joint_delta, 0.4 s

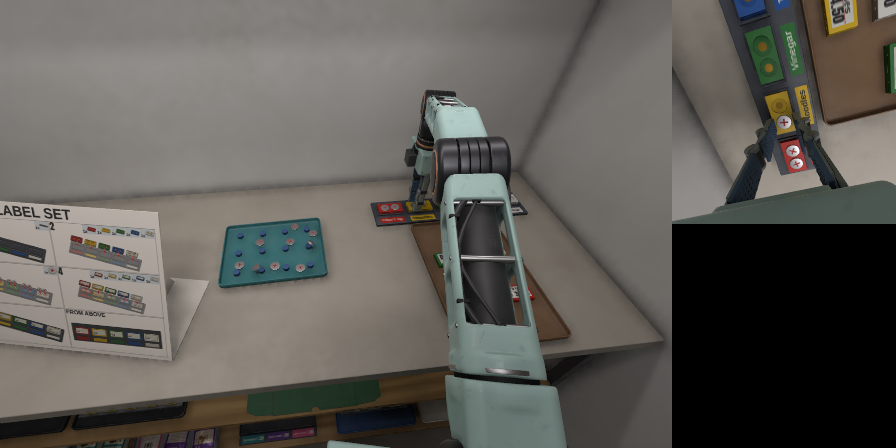R joints -1 67 -7 39 7 74 74, 721 -13 42, 1 0 -100, -98 -21 -1, 32. Torso joints 349. Base. Camera 1 143 638, 71 7 -70, 10 -99 0

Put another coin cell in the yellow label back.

R495476502511499513493501 B500500500
